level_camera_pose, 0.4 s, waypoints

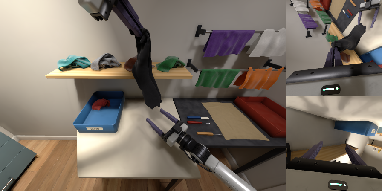R 71 433 368, -63 0 78, -78 1 -63, 100. L -14 25 391, 50 64 59, -41 77 -49, 5. Base. Head 0 38. Camera 577, 0 61 79, 100 0 0
R518608342437500578422501437100 L497506348550564559459577451005 B500500500 E500500

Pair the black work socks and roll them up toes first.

L501511350561564547449577461002
